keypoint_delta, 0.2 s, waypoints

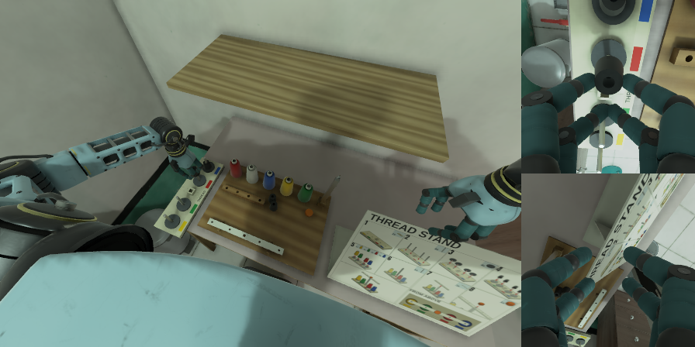R 380 395 131, 0 100 -1, 11 -1 -99, 29, tips 19 -23 131, 19 23 131, -19 23 131, -19 -23 131. L -270 613 386, 0 100 0, 95 0 -30, 22, tips 18 20 131, 19 -19 131, -19 -5 131, -19 6 131. Base. Head 18 58. Camera 729, 0 85 53, 100 0 0

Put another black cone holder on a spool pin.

R500500500500500505501500496t500500500i500500500m500500500r500500500 L499538500486499505515499496t500492498i500512496m500513494r500487494 B500500500 E499500
